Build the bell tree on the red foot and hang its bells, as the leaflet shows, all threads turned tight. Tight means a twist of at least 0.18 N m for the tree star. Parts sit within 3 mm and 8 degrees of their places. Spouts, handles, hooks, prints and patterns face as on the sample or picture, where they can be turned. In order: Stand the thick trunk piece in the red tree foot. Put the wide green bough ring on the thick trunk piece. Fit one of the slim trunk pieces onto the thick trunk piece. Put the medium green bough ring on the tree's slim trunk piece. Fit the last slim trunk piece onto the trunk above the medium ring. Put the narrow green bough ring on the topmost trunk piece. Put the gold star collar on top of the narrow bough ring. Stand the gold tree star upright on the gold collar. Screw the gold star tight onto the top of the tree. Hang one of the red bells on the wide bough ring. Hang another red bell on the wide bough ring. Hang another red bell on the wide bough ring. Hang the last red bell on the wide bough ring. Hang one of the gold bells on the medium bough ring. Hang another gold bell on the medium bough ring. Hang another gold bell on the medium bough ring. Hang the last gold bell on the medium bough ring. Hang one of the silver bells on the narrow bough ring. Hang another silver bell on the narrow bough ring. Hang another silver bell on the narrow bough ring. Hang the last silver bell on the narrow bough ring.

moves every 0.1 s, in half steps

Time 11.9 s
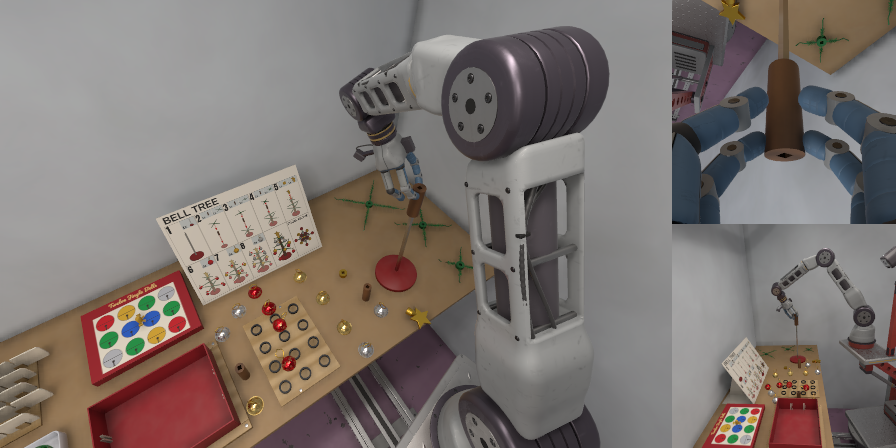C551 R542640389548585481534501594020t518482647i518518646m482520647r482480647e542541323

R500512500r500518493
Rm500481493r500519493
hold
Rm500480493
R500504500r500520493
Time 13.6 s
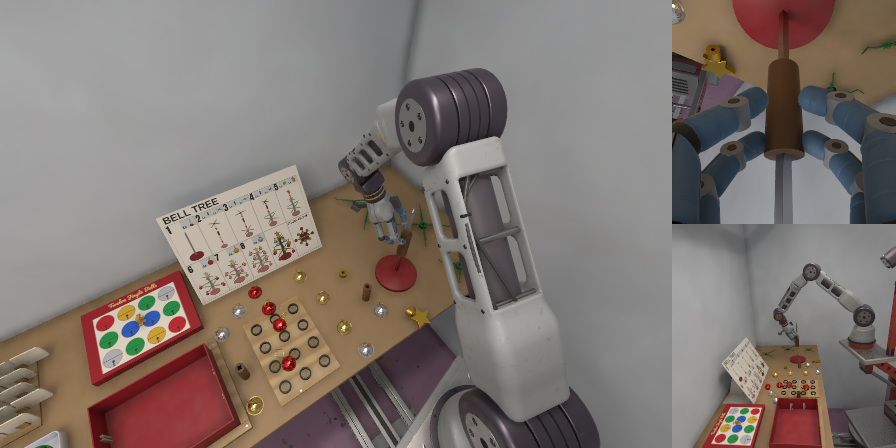C551 R542687389549585481534502594020t518482647i518518646m482520647r482479647e534561344

R500586500m500476491r500525490
R500582500
R499566502m500476490
R500550500r500526489
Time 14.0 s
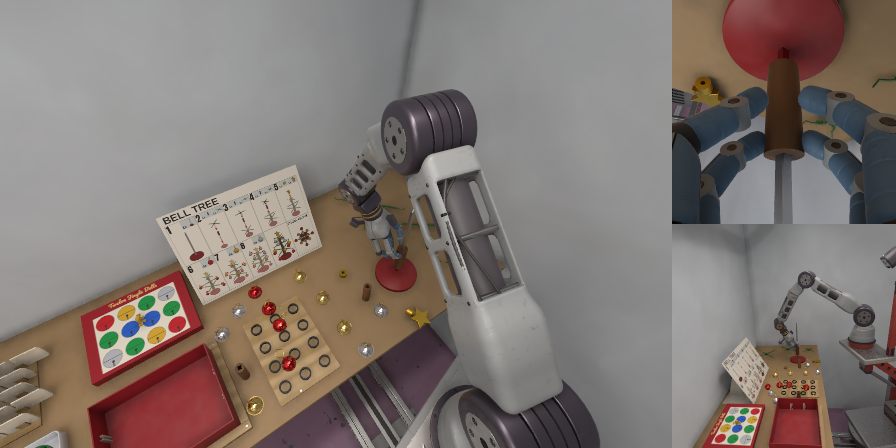C551 R542704389549585481534502594020t518482647i518518646m482520647r482479647e531572351

R500536500m500476490
R500528500t500498500i500502500m500477490r500525489
R499514502t500494500i500505500m500481491r500521490
Rt500491500i500508500m500485492r500517491
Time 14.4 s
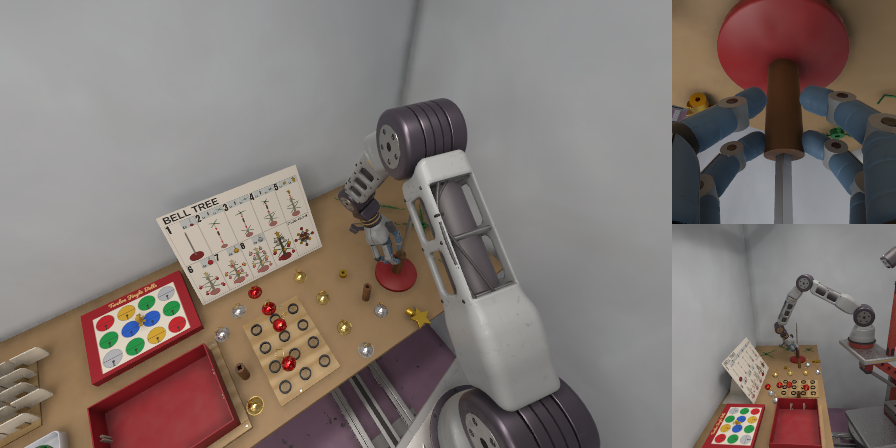C551 R542710389548585481534501594024t518480647i518520647m482520647r482479647e530576353

R500500500t500490500i500511500m500491493r500512492
Rt500493500m500493494r500511493
Rm500495496r500509495
Rm500497498r500507497
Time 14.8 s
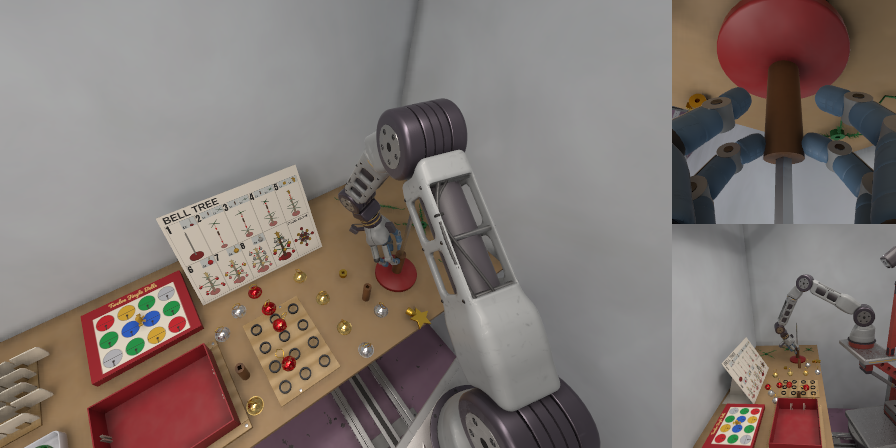C551 R542710389548586481534501594044t518470647i518530647m482520643r482479644e530576353

Rm500498499r500505498
Rm500501500r500504499
Rm500502501r500502499
Rm500504501r500501500
Rm500506502r500499501
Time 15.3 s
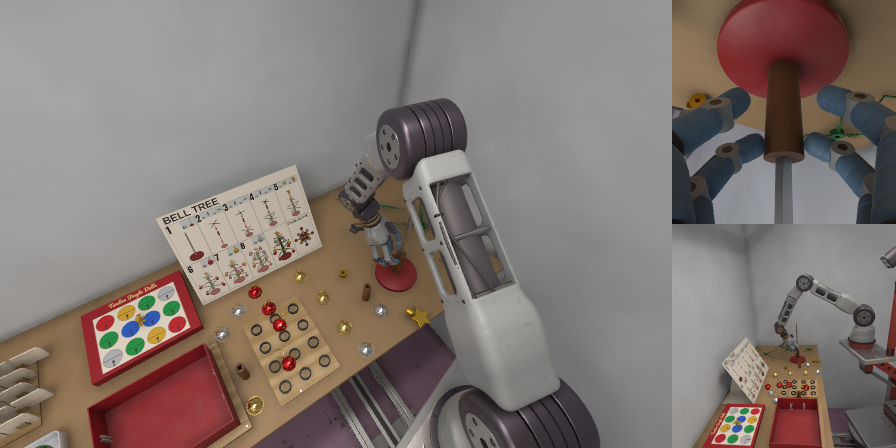C551 R542710389548586481534501594045t518470647i518531647m482523644r482478644e530576353

Rm500507502r500497501
Rm500506502r500496501
Rr500494501
Rr500494502
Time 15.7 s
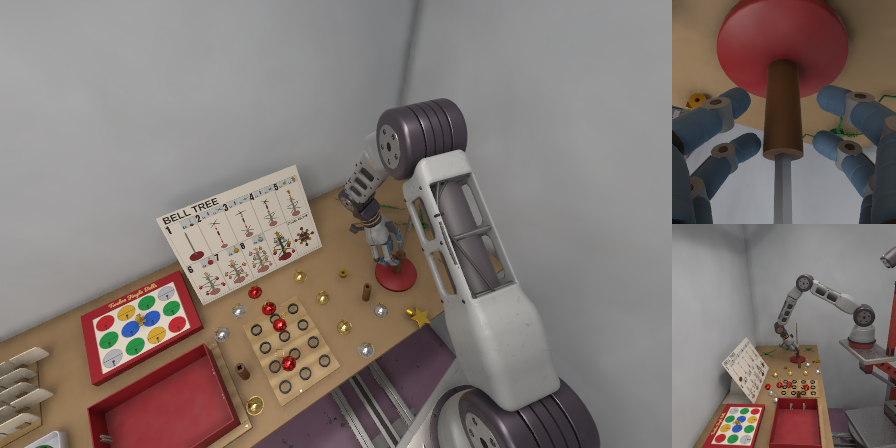C551 R542710389548586481534501594045t518470647i518531647m482530646r482473646e530576353

hold
Rm500501500
Rr500499500
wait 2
R488484505
R474464511
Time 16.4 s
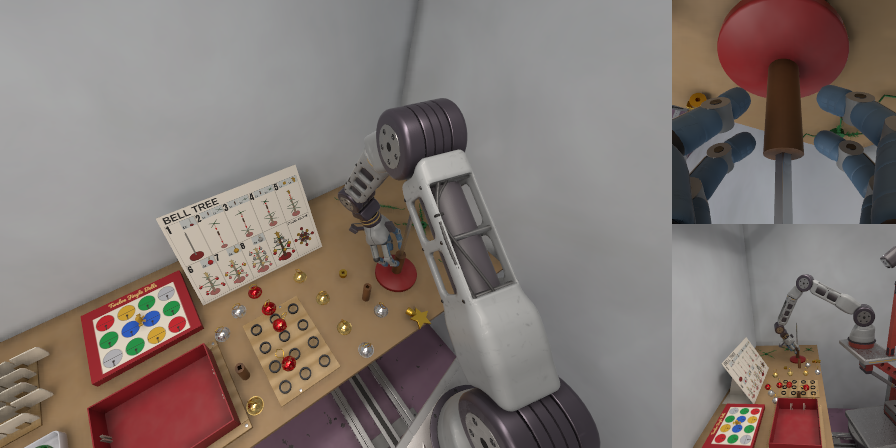C551 R541709389548586481534501594045t518470647i518531647m482531646r482470647e530576353

R459448521500496500500
R454444535500492500500
R459470564502478501500
R468502594504462502500
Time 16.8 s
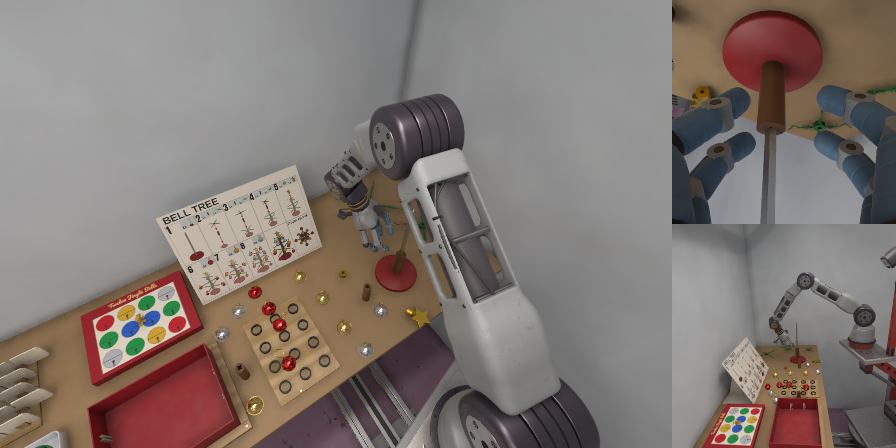C551 R533699398549586486526501597045t518470647i518531647m482531646r482470647e527574350

R476526614505452498500
R477530621506448497500
R477536624506446494500
R477536624505446491500
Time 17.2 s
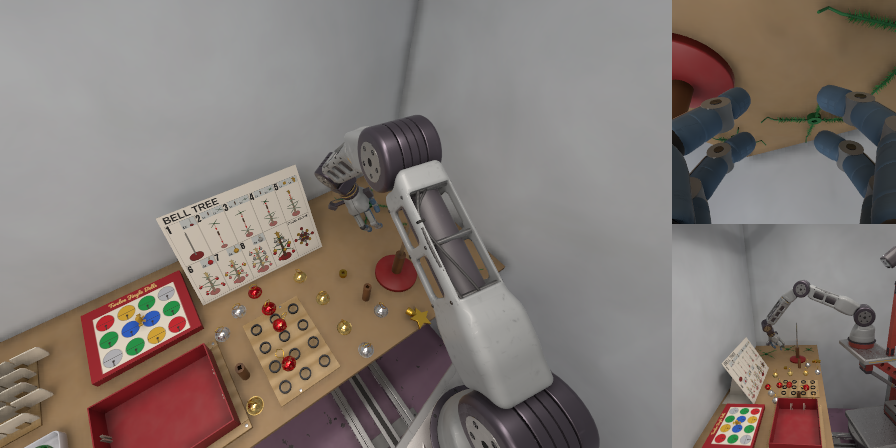C551 R528705423552585507490498600045t518470647i518531647m482531646r482470647e523587356

R479536625507448488500
R480536623506448485500
R485540614505452482500
R494544601504460484500
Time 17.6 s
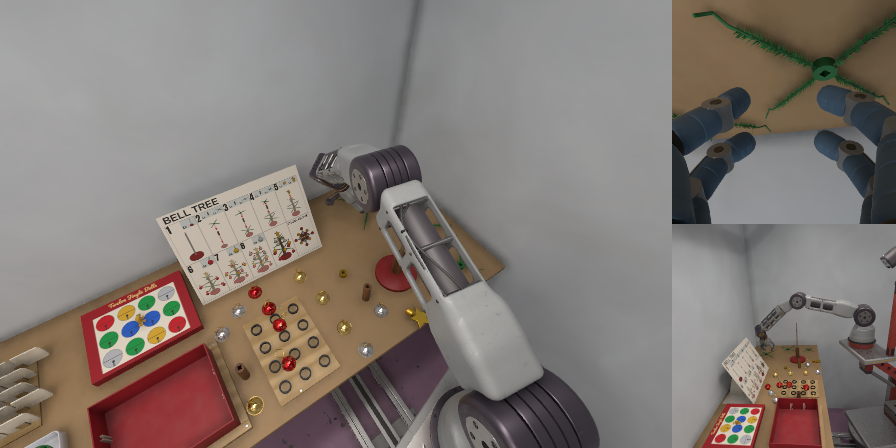C551 R524713449554579528455499589045t518470647i518531647m482531646r482470647e521607362

R505540573506474489500
R512534545505486496500
R509520521
R505508507501498498500
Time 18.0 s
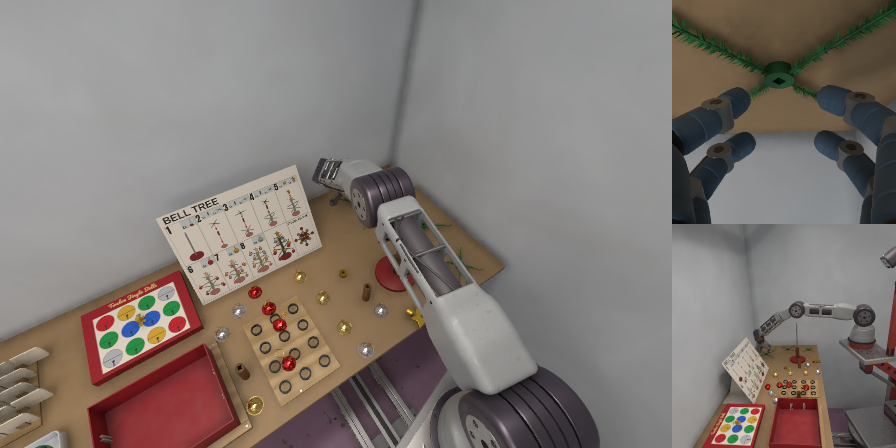C551 R525720460554576536445500583045t518470647i518531647m482531646r482470647e522620365

hold
hold
hold
hold
R508512502
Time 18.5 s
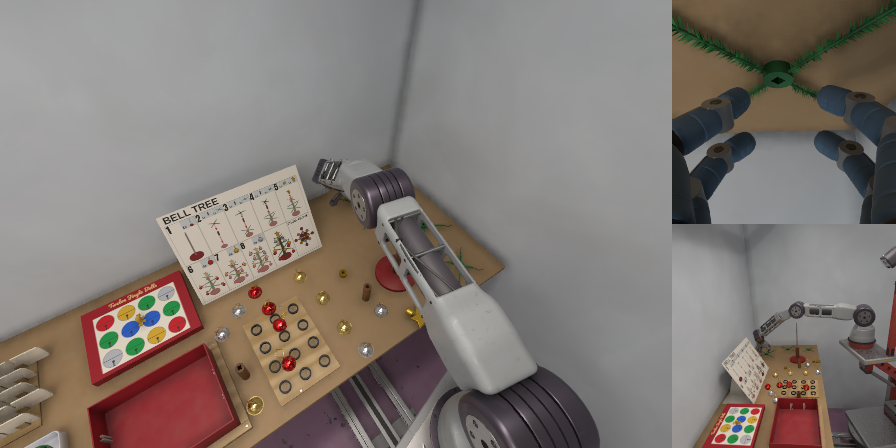C551 R525720460555575537444500583045t518470647i518531647m482531646r482470647e522621365

R517524507
R522532509
R521530511500498500500t500502500i500498500m500499500r500502500
R519530510t500505500i500495500m500495500r500505500
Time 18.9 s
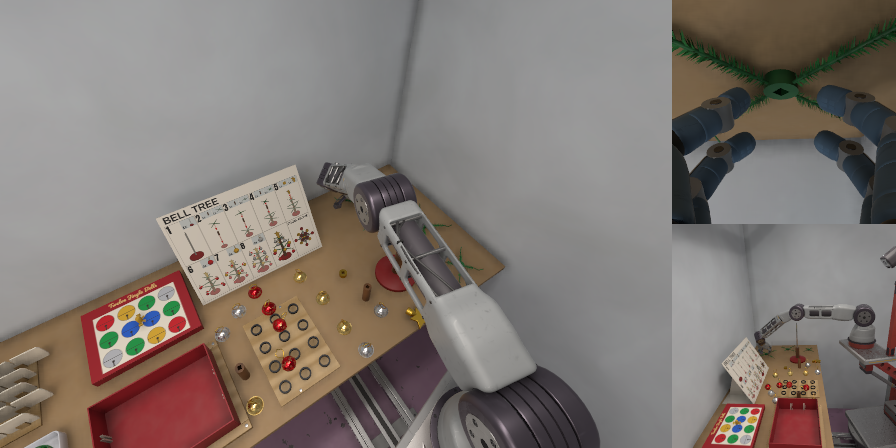C551 R529725462555575537444500583045t518470647i518531647m482531646r482470647e524626366

R518522509t500509500i500492500m500492500r500509500
R511514506t500510500i500489500m500489500r500511500
Rt500505500i500490500m500490500r500505500
Rt500505500i500495500m500495500r500505500
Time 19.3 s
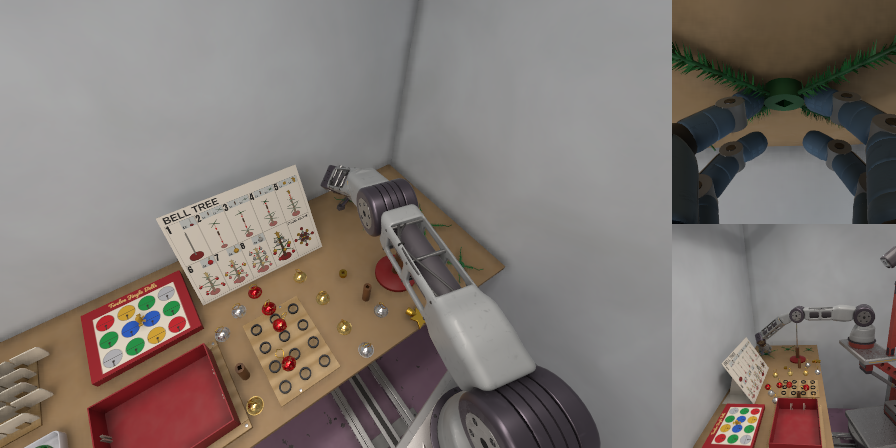C551 R531728464554575537444500583026t518479647i518521647m482520646r482480647e526629366

Rt500501500i500499500m500499500r500501500
Rt500505498i500494498m500496498r500506498
Rt500508497i500488496m500491497r500510496
Rt500509497i500487496m500491497r500511496
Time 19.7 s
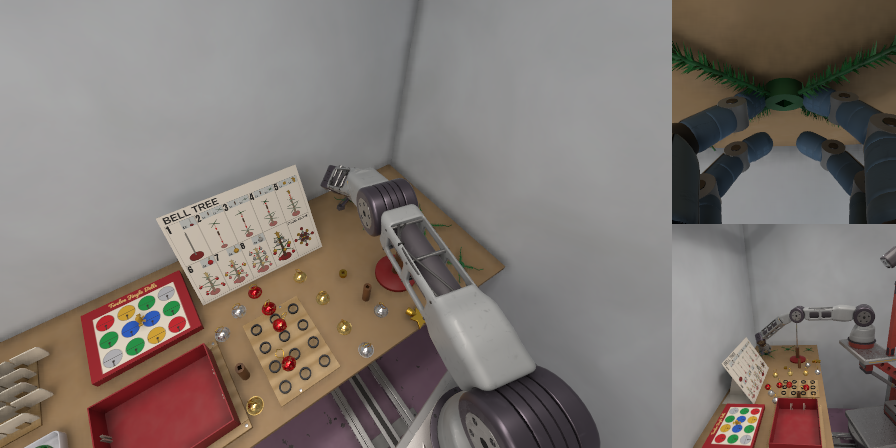C551 R531728464554575537444500583023t518481646i518520647m482515645r482485645e526629366

Ri500487496m500493498
Rt500509497r500504499
hold
R500498500
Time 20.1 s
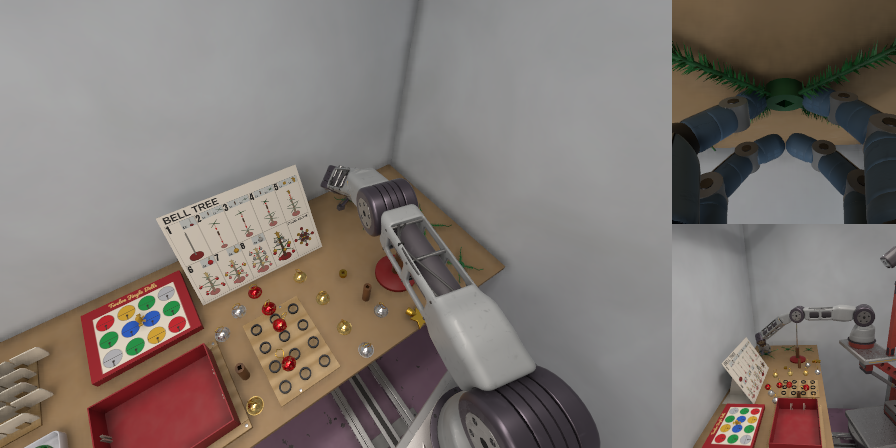C551 R531728464554575537444500583022t518482646i518520647m482509643r482493642e526629366

R501480498
R501456498t500507498i500488496m500501500r500499501
R503430490500504500500t500504499i500492498m500505502r500495502
R507418479499508502500i500493498m500506502r500494502
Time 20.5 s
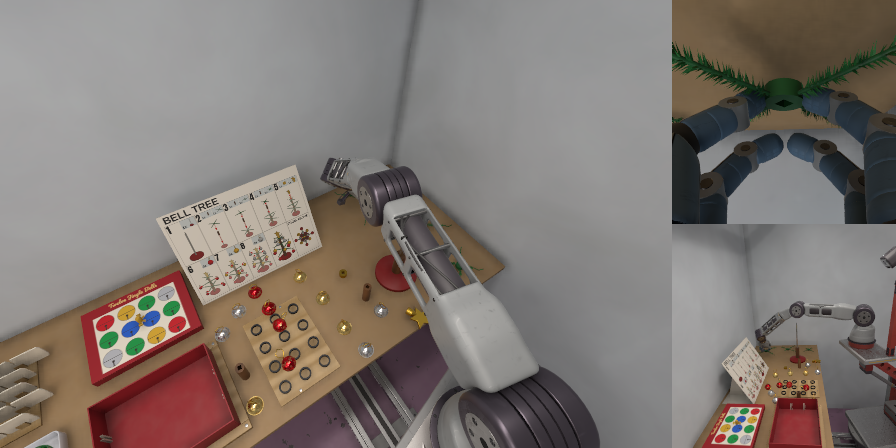C551 R532721463555575536444500583023t518481647i518520647m482510643r482491643e526621366

R514408457500514504500
R519406438499520506500m500501501r500498501
R522404424499526506500t500506498i500492498m500499500r500501500
R522402419498528504500t500507498i500490497m500497499r500503499
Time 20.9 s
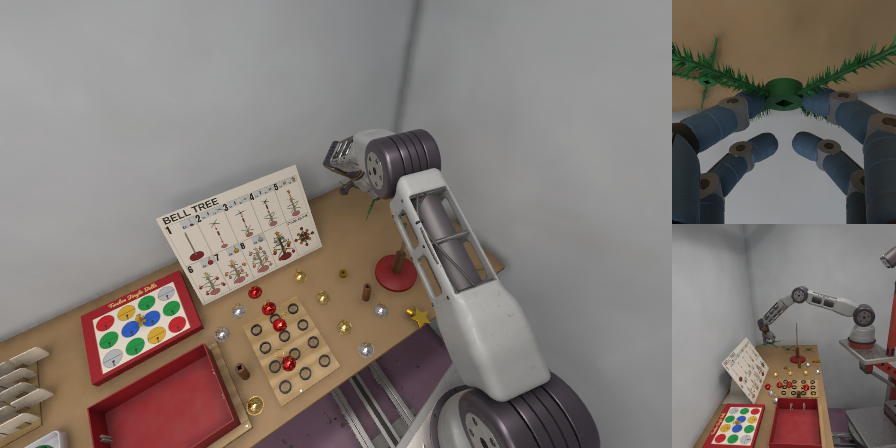C551 R535701450556577529456498590023t518481647i518520647m482513645r482487645e527595361

R523402417498528504500i500489497m500496499r500504499
R524402416498530504500t500508497i500488496m500496498r500504498
R524404416498530504500t500509497i500487496m500496498r500504499
R523404415499530502500
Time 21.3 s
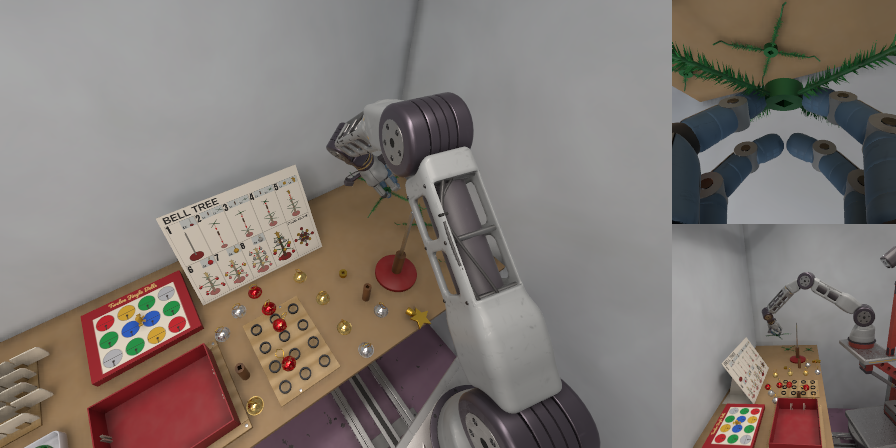C551 R541678430559579516477497597022t518481647i518520647m482509643r482492643e531573351

R522406412498530499500
R521408409498532499500
R519412408498532499500
R518412406496532498500
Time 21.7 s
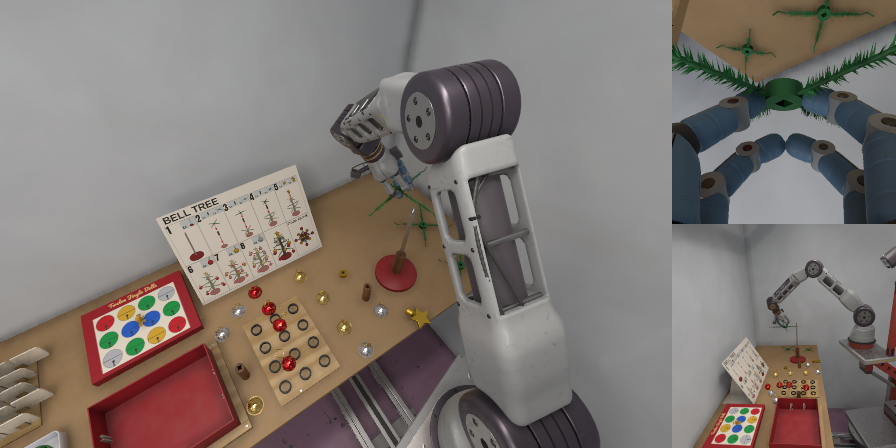C551 R546658410561579503499497600022t518481647i518520647m482508643r482493643e535556339

R517416403496534495500
R517422405497534494500
R512438413497530494500
R509458428497524494500
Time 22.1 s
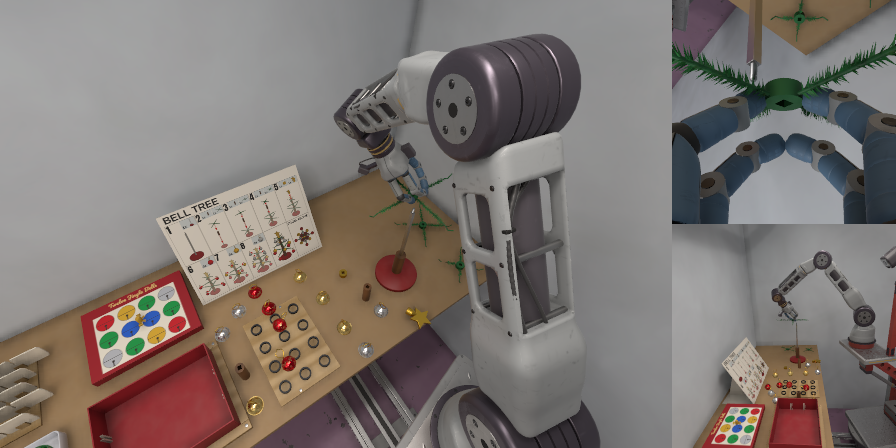C551 R549643391563577488521499598022t518481647i518520647m482508643r482493643e539544326

R506494454497516496500
R503522477498510499500
R500524491t500507497i500489496m500501500r500498500
R499510497t500505499i500493498m500505502r500495502
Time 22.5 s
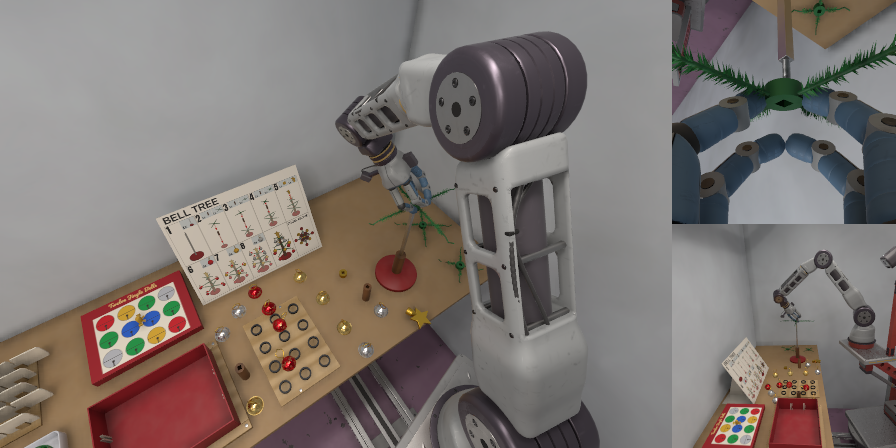C551 R550646386563576483527499596022t518481647i518520647m482509643r482492643e539543325

Rt500504499i500494498m500506502r500494502
hold
hold
R500506504498502499500
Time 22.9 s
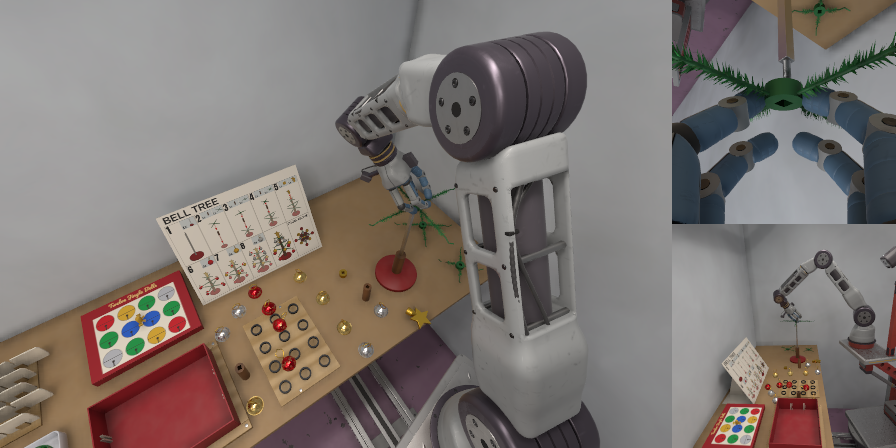C551 R550646386563576483527499596023t518481647i518520647m482514645r482487645e539543325

R498514508496502498500
R499518506
R499518502
R500520500
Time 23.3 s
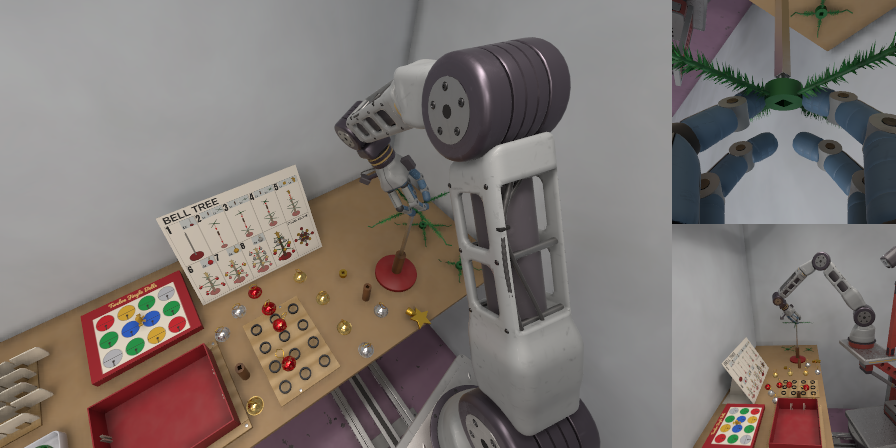C551 R549649387563575481528501596023t518481647i518520647m482514645r482487645e538546328

R500522500
R500520500
R500518500
R500512500
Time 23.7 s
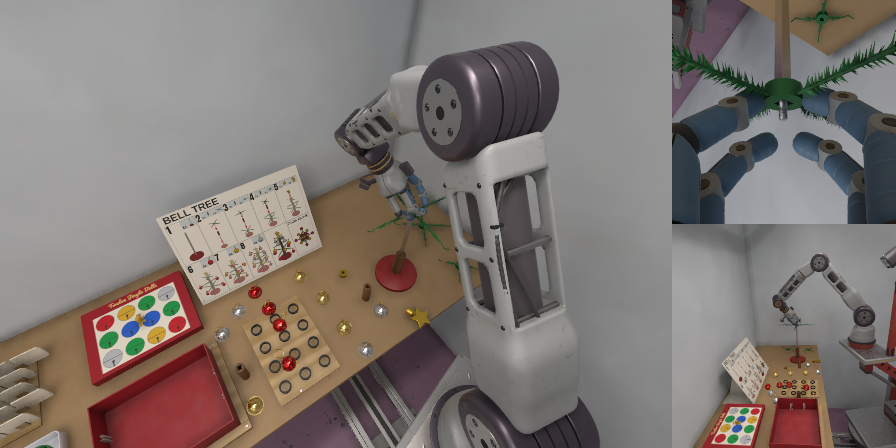C551 R549654387564575481528501596023t518481647i518520647m482514645r482487645e537547330

hold
hold
hold
R500518500
R500538500
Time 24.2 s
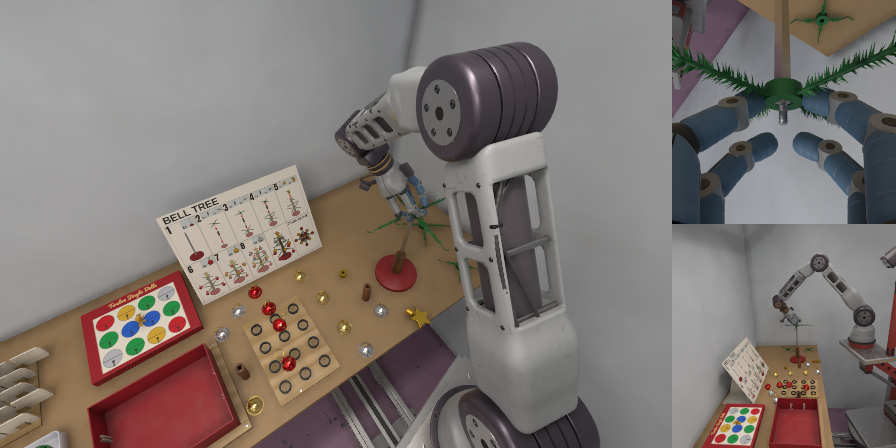C551 R549655387563575481528501596023t518481647i518520647m482514645r482487645e537548331

R500560500
R500572500
R500582500
R500584500
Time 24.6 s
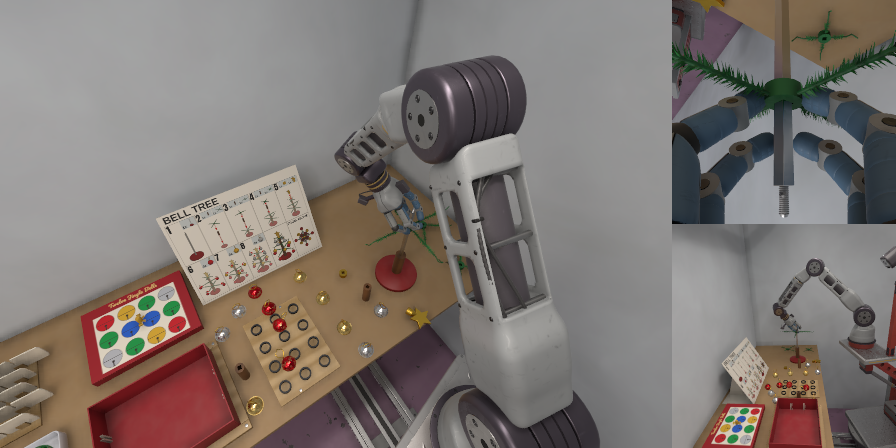C551 R549670387564575481528501596023t518481647i518520647m482514645r482487645e534555338

R499584502
R499582502
R500580500
R500576500
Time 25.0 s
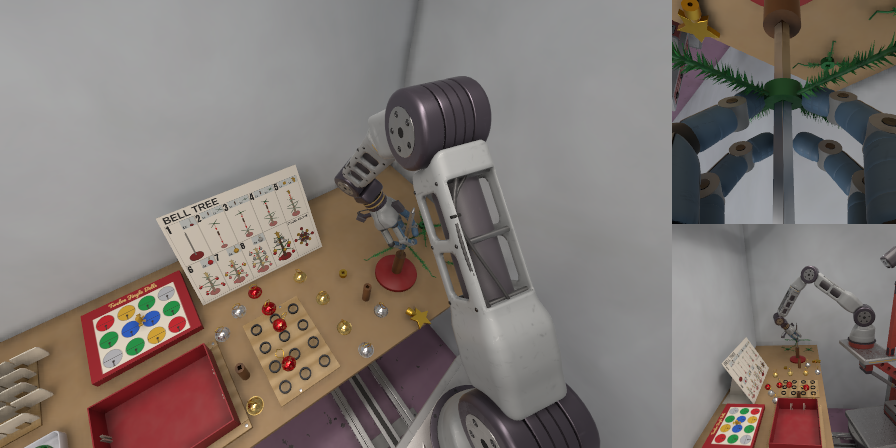C551 R549685387564575481528501596023t518480647i518520647m482514645r482487645e531565346

R499560502
R499544502
R500532500
R500526500t500504498i500496499
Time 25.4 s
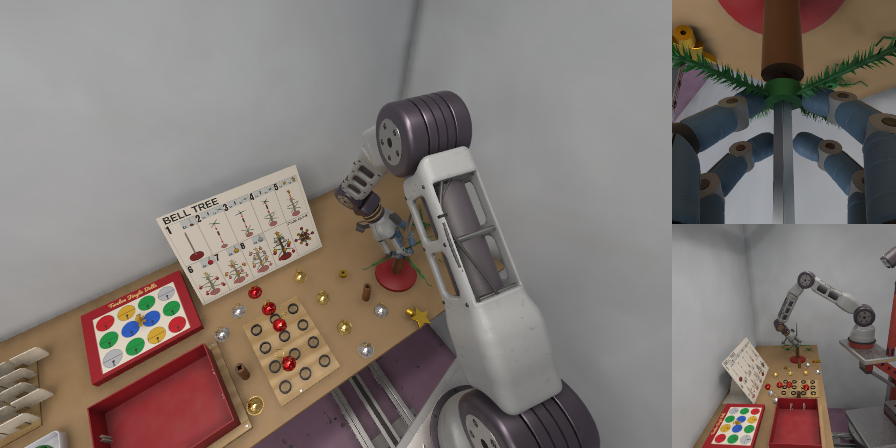C551 R549698387564575481528501596023t518480647i518520647m482514645r482487645e529572350

R500514500t500501500i500499500
Rt500499500i500501500
Rm500501500r500499500
Rt500499500i500501500m500502500r500498500
R500500500t500499500i500501500m500502500r500498500
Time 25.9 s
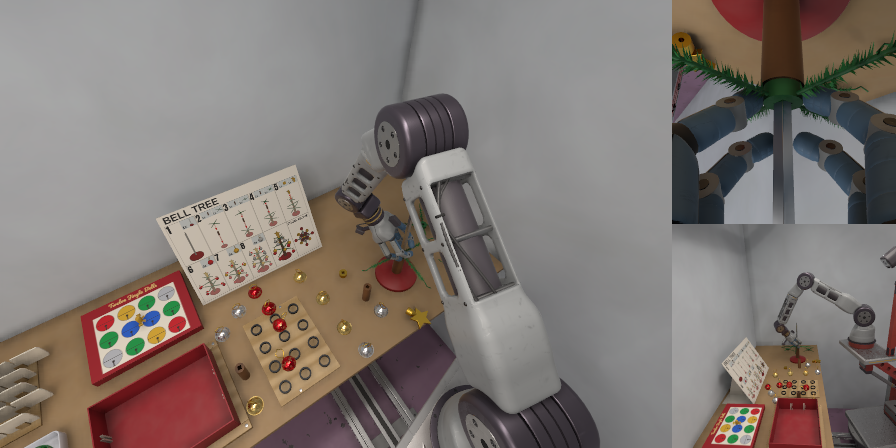C551 R549700387563575481528501596026t518479647i518521647m482514645r482487645e529573351

Rt500497500i500503500m500504500r500496500
Rt500494500i500506500m500508501r500491501
Rt500493499i500508500m500511501r500488501
Ri500506500m500510501r500489501
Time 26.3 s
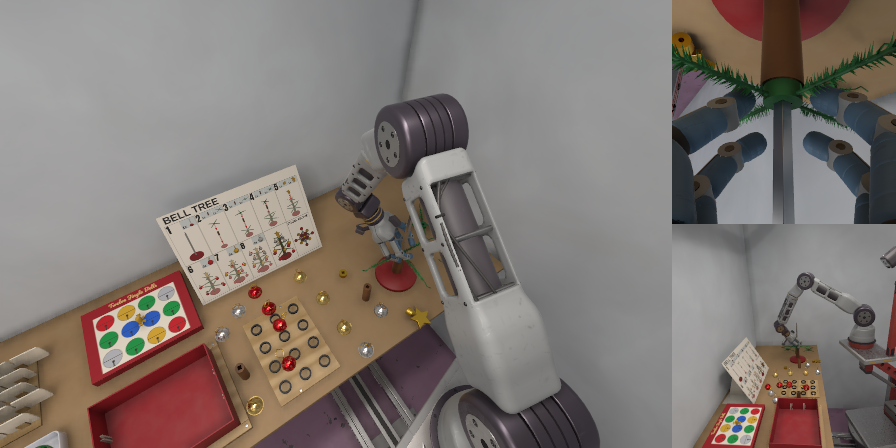C551 R549700387563575481528501596039t518472647i518527647m482524645r482477646e529573351

Ri500503500
Rm500503501
Rm500502501
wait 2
R486488504
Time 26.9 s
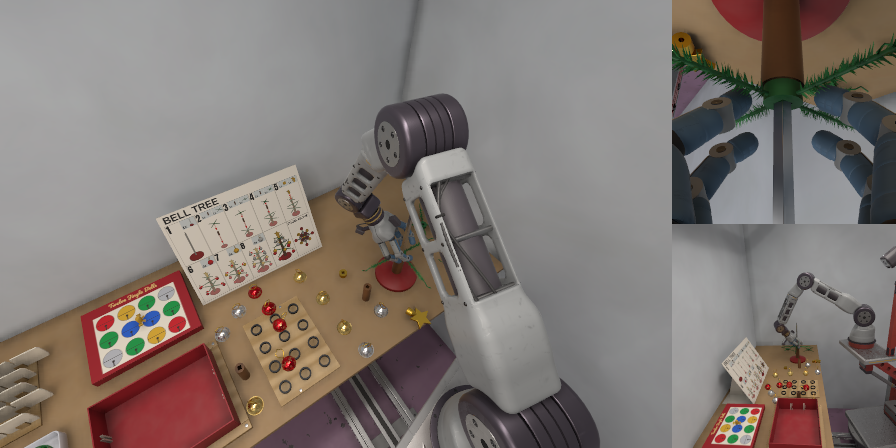C551 R549700387563575481528501596042t518471646i518529647m482529647r482472646e529573351

R470472509
R451458512
R437454512500498500500
R420470501499492506500
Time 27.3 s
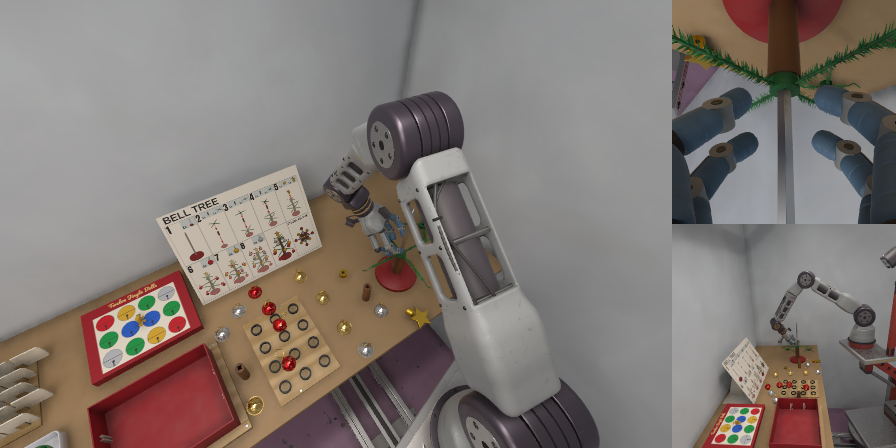C551 R540692389563575482527501596042t518471646i518529647m482529647r482472646e525571347

R405494486497486510500
R395514472497482514500
R392528461498478517500
R407538440501474516500
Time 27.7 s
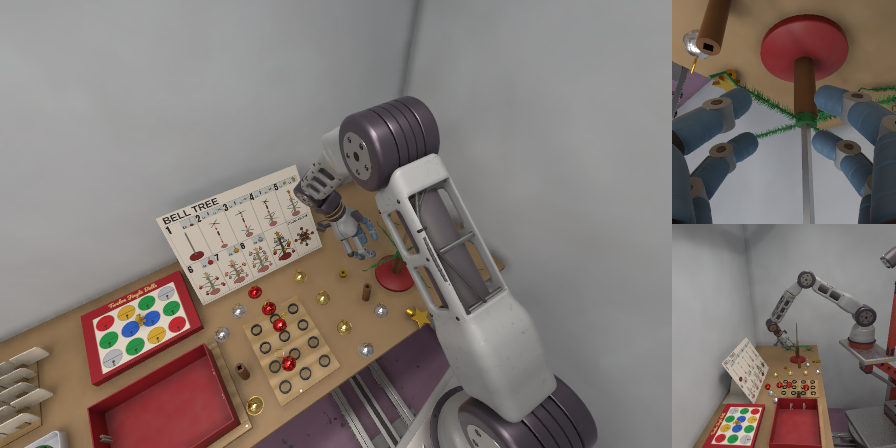C551 R519694384558581488514504599042t518471646i518529647m482529647r482472646e515570341

R429546420503472515500
R466552414506476514500
R495554420507482513500
R512550447505488507500
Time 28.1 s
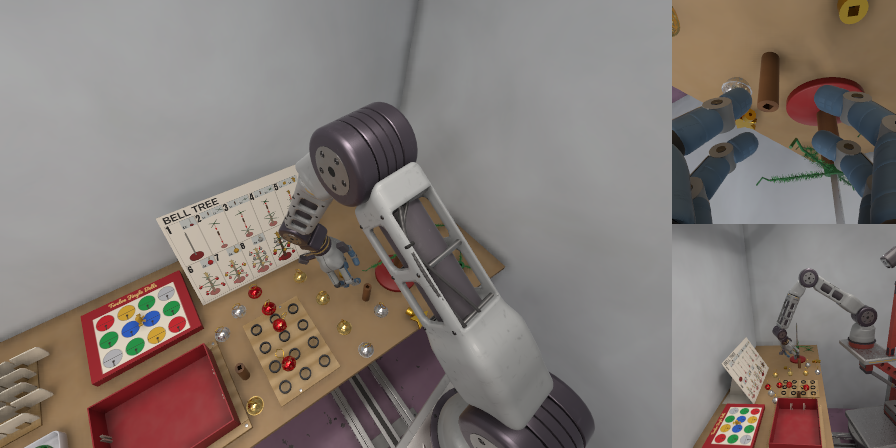C551 R509704369552585500498502600042t518471646i518529647m482529647r482472646e507567333

R516538474
R511522492
hold
R500500500
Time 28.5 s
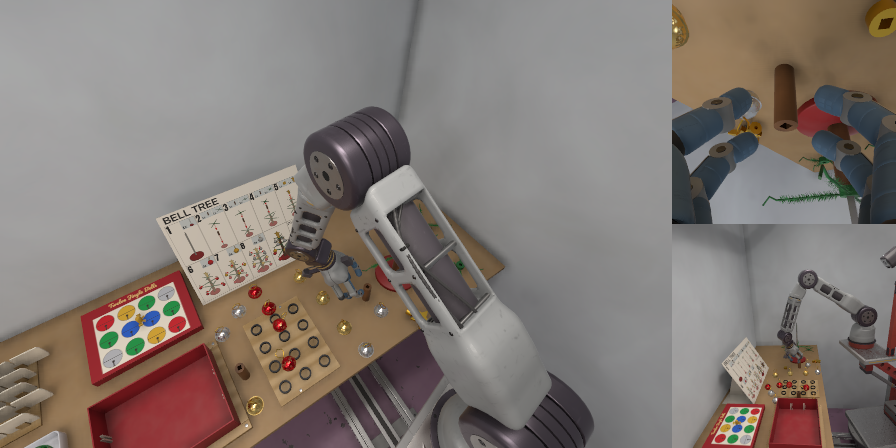C551 R511710364550587503494500600042t518471646i518529647m482529647r482472646e505569333

R502500501500498500500
hold
R500500500500500500500
R500502500
R506512501
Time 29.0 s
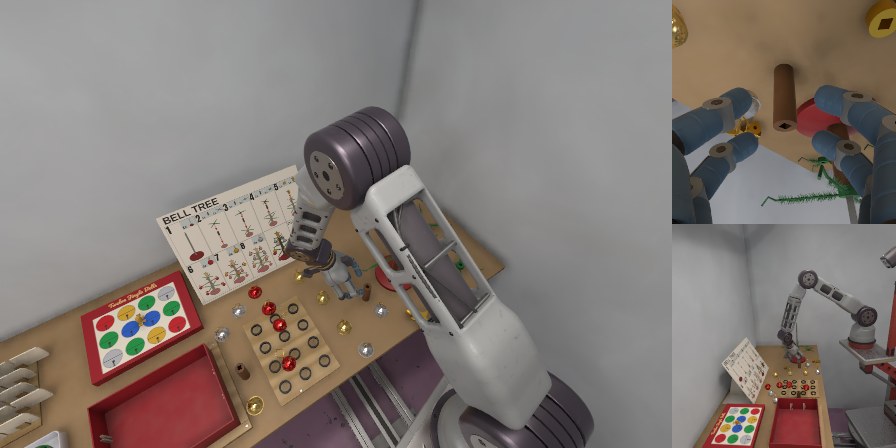C551 R512710364550587503493500600042t518471646i518529647m482529647r482472646e505569333

R512522502
R517530502499500497500
R519532503t500501500i500498500m500498500r500501500
R517530502t500505500i500494500m500495500r500505500
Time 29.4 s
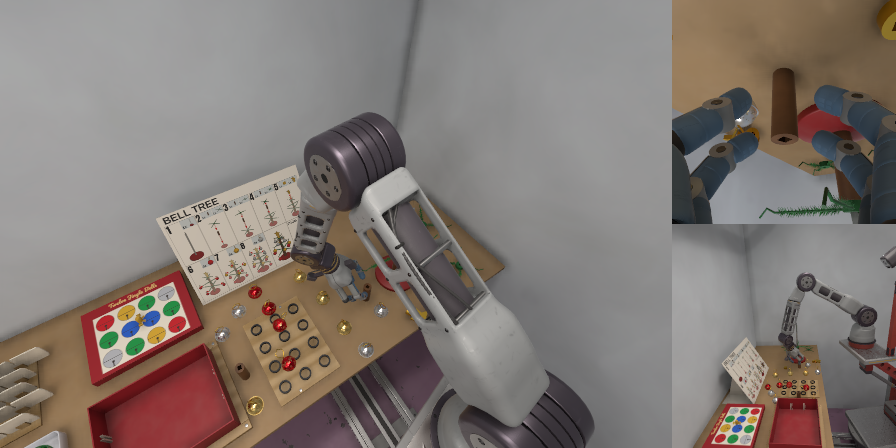C551 R514715364551586503493500600042t518471646i518529647m482529647r482472646e505574337

R515526501t500508500i500491500m500491500r500508500
R509516500t500510500i500489500m500489500r500510500
Rt500511500i500494500m500490500r500510500
Rt500504500i500494500m500495500r500504500
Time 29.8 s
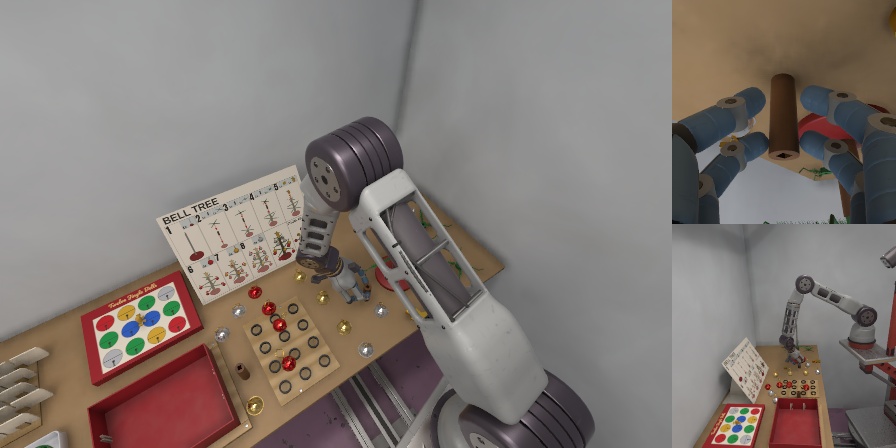C551 R517720364551586503493500600021t518482646i518519647m482518647r482481646e505576339

Rt500502500i500498499m500499499r500501500
Rt500501499i500494498m500494498r500505498
Rt500505498i500490496m500488496r500511496
Rt500506497i500490496m500487495r500512495
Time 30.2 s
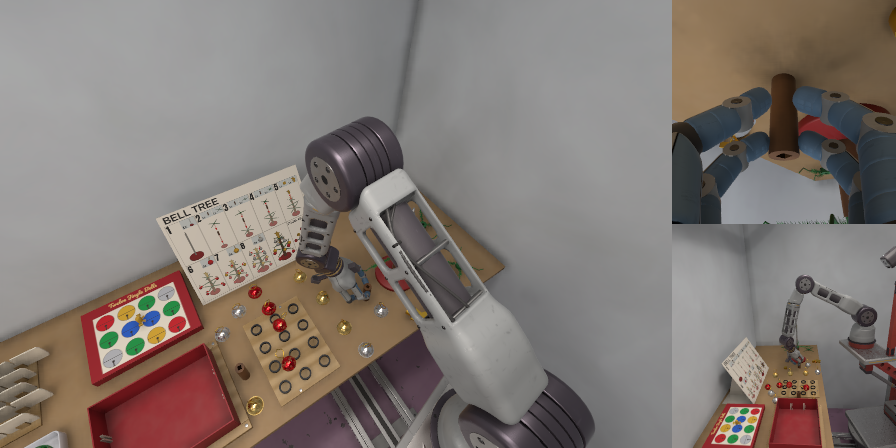C551 R517720364551586503493500600011t518485645i518512645m482517647r482482646e505576339

Rr500511496
Rt500502499i500497499r500511496
Rm500489496
R498498499
R487484500
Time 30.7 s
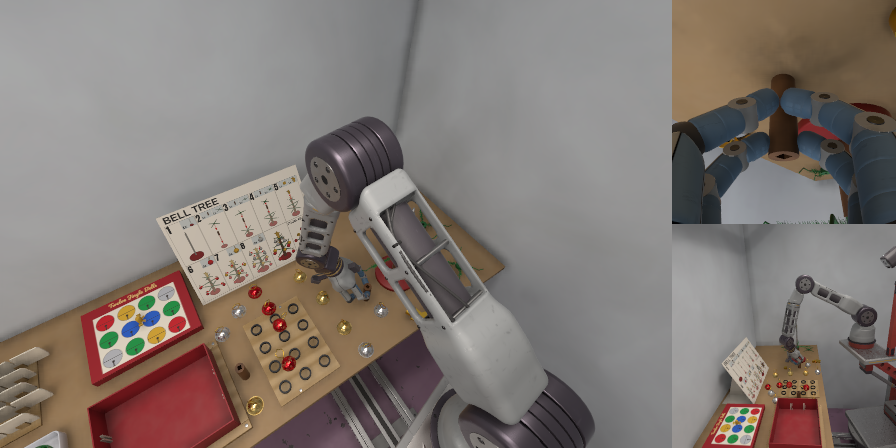C551 R517719364551586503493500600000t518490644i518506643m482516646r482482646e505576339

R473464499
R460444499500502500500
R450430501500506500500
R445416505500514500500
